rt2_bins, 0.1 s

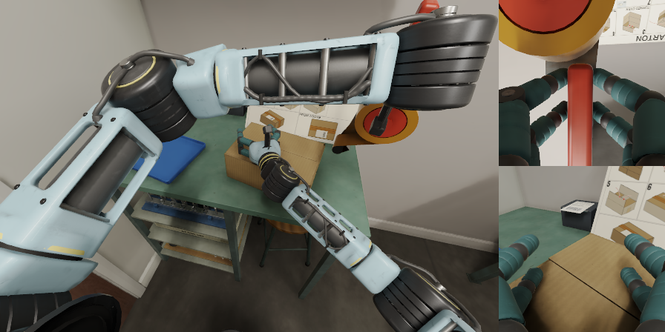R 618 165 130, 84 52 -11, 53 -85 0, 77, tips 19 -47 131, 19 47 131, -19 48 131, -19 -49 131. L 570 -103 367, 93 -14 -34, 17 99 3, 15, tips 19 14 130, 19 -17 131, -19 -16 131, -19 14 130. Base. Head 18 46. Camera 130 24 513, 66 22 -72, 31 -95 0

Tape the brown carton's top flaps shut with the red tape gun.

0 128 128 128 128 128 128 78 128 128 128 128 128 128 128 127 128 128 128 128 128 129 111 128 128 128 255 128 128 128 128 128 128 128 128 128 128 128 128 128 128 128 128 128
